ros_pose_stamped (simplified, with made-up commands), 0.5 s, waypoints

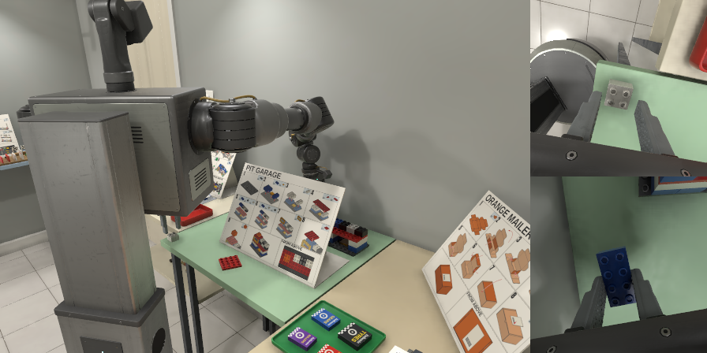R 610 -397 68, -6 -15 -99, -92 40 -1, 31. L 373 104 48, 0 0 -100, 83 -56 0, 41. Base. Camera -718 -524 652, 92 23 -33, 23 -97 -4
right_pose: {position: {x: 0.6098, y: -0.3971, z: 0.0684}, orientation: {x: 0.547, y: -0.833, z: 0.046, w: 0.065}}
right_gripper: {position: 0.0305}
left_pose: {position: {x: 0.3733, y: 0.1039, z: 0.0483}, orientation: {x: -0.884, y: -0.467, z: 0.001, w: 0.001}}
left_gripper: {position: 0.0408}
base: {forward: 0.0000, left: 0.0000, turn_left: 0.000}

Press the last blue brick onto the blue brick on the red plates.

right_pose: {position: {x: 0.5090, y: -0.4581, z: 0.1187}, orientation: {x: 0.481, y: -0.873, z: 0.038, w: 0.070}}
right_gripper: {position: 0.0000}
left_pose: {position: {x: 0.3727, y: 0.1032, z: 0.0484}, orientation: {x: -0.884, y: -0.467, z: 0.000, w: 0.001}}
